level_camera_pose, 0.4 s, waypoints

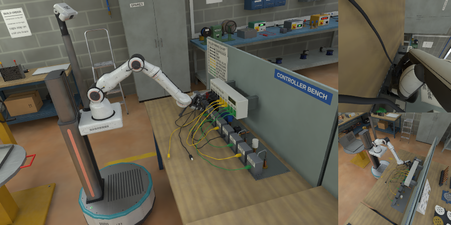R 176 883 1660, 77 61 18, -23 0 97, 2, tips 24 50 153, 26 81 155, 9 64 89, -14 61 79, -31 59 72. Base. Camera 912, -5 47 88, 99 11 0
R544721665577561518477500597002t500500500i500500500m500500500r500500500l500500500 B500500500

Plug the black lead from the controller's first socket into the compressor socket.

R544721665577561518477500597005t500497500i500502501r500501500l501500500
